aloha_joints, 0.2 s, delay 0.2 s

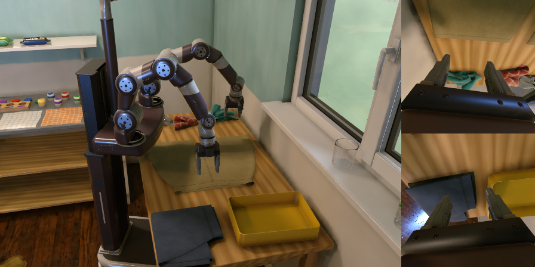R joints 0 6 46 98 -25 27 92, 404 -230 190, 7 -19 -98, 94 34 0, 69. L joints 12 38 22 81 -27 44 110, 484 350 180, -9 31 -95, -98 -20 3, 69. Torso joints 730. Base. Camera 509 -1489 1074, -10 87 -49, 99 12 1
[0.204, 0.663, 0.376, 1.410, -0.479, 0.775, 1.918, 0.73, -0.004, 0.110, 0.811, 1.713, -0.429, 0.475, 1.613, 0.73, 0.730, 0.000, 0.000, 0.000]

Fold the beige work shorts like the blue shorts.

[0.270, 0.792, 0.318, 1.278, -0.336, 0.786, 1.771, 0.67, -0.127, 0.358, 0.708, 1.475, -0.246, 0.577, 1.575, 0.68, 0.730, 0.000, 0.000, 0.000]
